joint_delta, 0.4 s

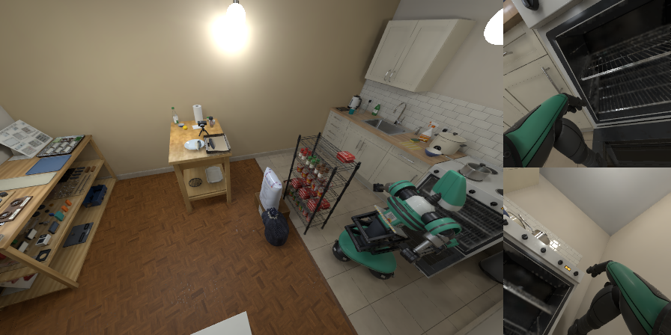R joints -15 14 -4 129 2 29 6, 492 -157 659, 94 24 -24, 23 6 97, 96, tips 15 -12 123, 24 105 124, 7 106 125, -10 40 67, -22 39 59. L joints 31 45 -7 110 9 -60 66, 655 368 568, 36 -8 -93, -78 -58 -25, 96, tips 16 12 123, 21 -106 124, 4 -106 125, -12 -107 121, -28 -104 102. Torso joints 20. Base. Camera -1372 -790 1978, 8 77 -63, 100 -6 5

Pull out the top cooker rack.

R500500500498500501500500t500500500i500500500m500500500r500500500l500500500 L650484391401443573394500i500500500m500500500r500500500l500500500 B500500500
